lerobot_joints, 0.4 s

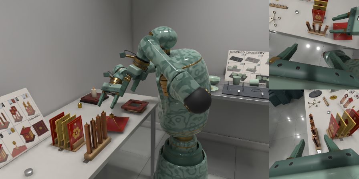R joints 90 -7 -74 98 -151 76 12, 437 252 206, 28 74 -62, 94 -35 0, 66. L joints 89 105 -22 139 -106 126 -23, 306 375 329, 43 0 -90, -32 -93 -15, 110. Torso joints 217. Base. Camera 196 1256 649, 9 -94 -33, -100 -8 -2
{"right_j1.pos": 89.6, "right_j2.pos": -6.9, "right_j3.pos": -74.2, "right_j4.pos": 98.2, "right_j5.pos": -150.7, "right_j6.pos": 75.9, "right_j7.pos": 12.0, "right_grip.pos": 60, "left_j1.pos": 89.4, "left_j2.pos": 104.8, "left_j3.pos": -21.8, "left_j4.pos": 139.0, "left_j5.pos": -105.8, "left_j6.pos": 125.9, "left_j7.pos": -22.6, "left_grip.pos": 100, "t1.pos": 217.0, "forward.pos": 0.0, "left.pos": 0.0, "turn_left.pos": 0.0}

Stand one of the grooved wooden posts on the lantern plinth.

{"right_j1.pos": 88.4, "right_j2.pos": -8.7, "right_j3.pos": -78.2, "right_j4.pos": 94.2, "right_j5.pos": -151.0, "right_j6.pos": 70.3, "right_j7.pos": 14.3, "right_grip.pos": 30, "left_j1.pos": 89.3, "left_j2.pos": 104.8, "left_j3.pos": -21.5, "left_j4.pos": 138.9, "left_j5.pos": -105.8, "left_j6.pos": 126.1, "left_j7.pos": -22.7, "left_grip.pos": 100, "t1.pos": 216.3, "forward.pos": 0.0, "left.pos": 0.0, "turn_left.pos": 0.0}
